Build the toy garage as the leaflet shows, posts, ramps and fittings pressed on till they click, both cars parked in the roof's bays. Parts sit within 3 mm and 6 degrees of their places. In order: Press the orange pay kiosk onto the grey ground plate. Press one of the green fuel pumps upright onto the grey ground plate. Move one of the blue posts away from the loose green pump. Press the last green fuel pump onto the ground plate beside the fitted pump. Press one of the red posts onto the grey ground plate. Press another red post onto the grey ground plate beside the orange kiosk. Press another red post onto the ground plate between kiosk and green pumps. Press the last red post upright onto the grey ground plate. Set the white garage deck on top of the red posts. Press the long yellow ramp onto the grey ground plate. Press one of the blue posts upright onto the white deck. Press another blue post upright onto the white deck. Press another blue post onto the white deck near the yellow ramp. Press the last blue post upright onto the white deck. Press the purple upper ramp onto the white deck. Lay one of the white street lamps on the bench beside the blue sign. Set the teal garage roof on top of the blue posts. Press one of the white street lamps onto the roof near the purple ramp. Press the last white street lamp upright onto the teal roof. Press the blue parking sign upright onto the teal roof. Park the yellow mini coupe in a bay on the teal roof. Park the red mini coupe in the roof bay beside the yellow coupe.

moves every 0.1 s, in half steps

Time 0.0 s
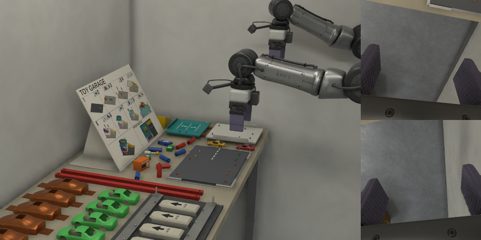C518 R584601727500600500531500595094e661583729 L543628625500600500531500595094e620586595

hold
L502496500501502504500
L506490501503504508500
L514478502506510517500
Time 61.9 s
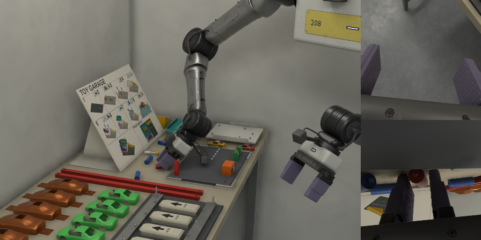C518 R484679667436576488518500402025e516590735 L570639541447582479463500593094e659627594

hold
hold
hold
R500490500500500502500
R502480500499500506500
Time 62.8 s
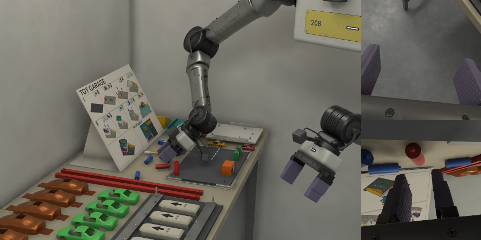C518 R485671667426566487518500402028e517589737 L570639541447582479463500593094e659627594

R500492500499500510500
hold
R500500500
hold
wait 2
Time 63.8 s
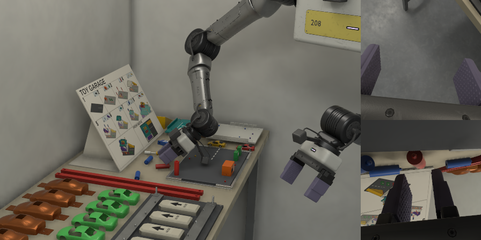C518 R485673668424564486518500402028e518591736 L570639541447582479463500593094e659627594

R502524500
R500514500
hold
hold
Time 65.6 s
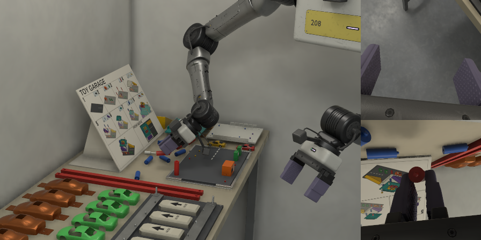C518 R485663667426565486518499402014e516586739 L570639541447582479463500593094e659627594

R516442488504500484500
R531464478506500470500
R551490466510500453500
R563510460512498439500
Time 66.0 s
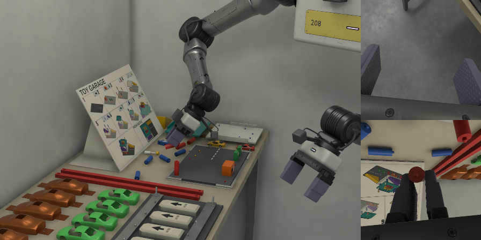C518 R494657662446584490518500402014e513581740 L570639541447582479463500593094e659627594

R572520453513498431500
R579524449515498429500
R581524448515498427500
R581522450515498425500
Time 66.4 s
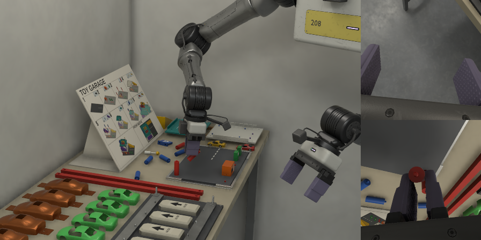C518 R511662651497600499520500402014e509585729 L570639541447582479463500593094e659627594

R579520451515500425500
R579518449515500427500
R574518453514500433500
R565520460513500441500
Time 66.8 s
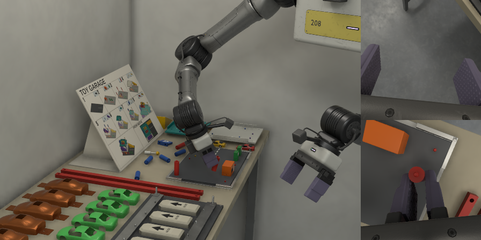C518 R527666640548587510521500402014e510594713 L570639541447582479463501593094e659627594

R548524472509500457500
R530524482505500472500
R515520492502500486500
R504514499
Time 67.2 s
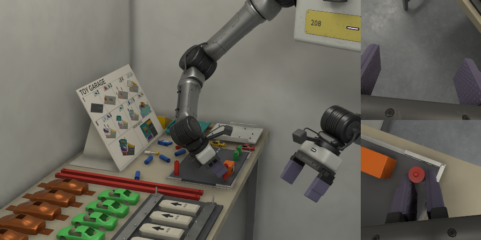C518 R533671637563576513521499402014e514600704 L570639541447582479463500593094e659627594

R500508500
hold
hold
hold
R500502502502500500500
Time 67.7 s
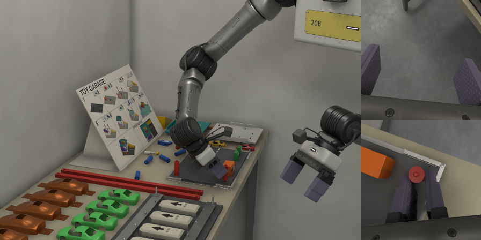C518 R533672637563577513521500402014e514600704 L570639541447582479463500593094e659627594

R502504502
R502506500
R502506500
R500506500
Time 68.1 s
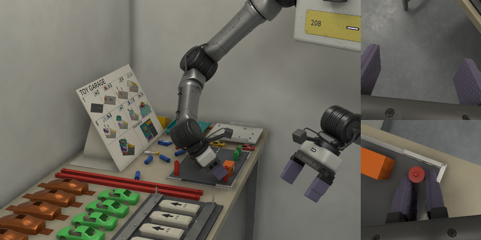C518 R533673637563577514521500402014e514601703 L570639541447582479463500593094e659627594

R500508500
R500512500
R504514500
R506520503
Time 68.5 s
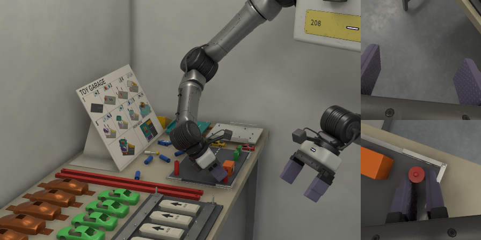C518 R533674637564576514521500402014e515601702 L569639541447582479463500593094e659627594

R508524503
R508524503
R508522503
R504512502
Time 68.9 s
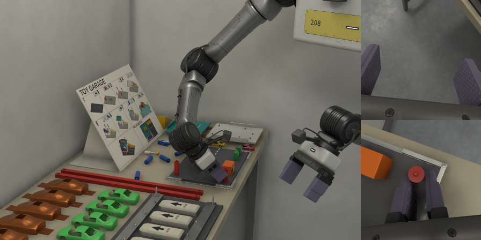C518 R533674637565575514521500402015e515602702 L569639541447582479463500593094e659627594

R502502502
R500500502
hold
R500500500
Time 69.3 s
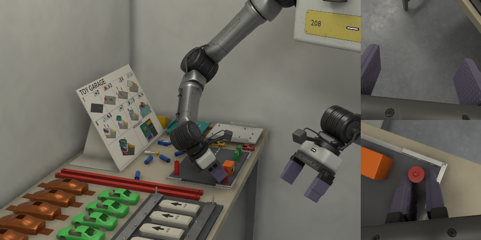C518 R533674637563576514521500402014e515602703 L570639541447582479463500593094e659628594

hold
R500500500500500500511
hold
hold
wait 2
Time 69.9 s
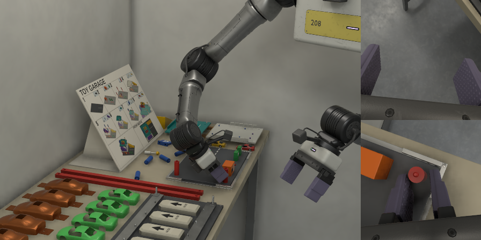C518 R533674637563576514521500402024e515602703 L570639541447582479463500593094e659627594

hold
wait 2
R500490500
R500478500
R500458502
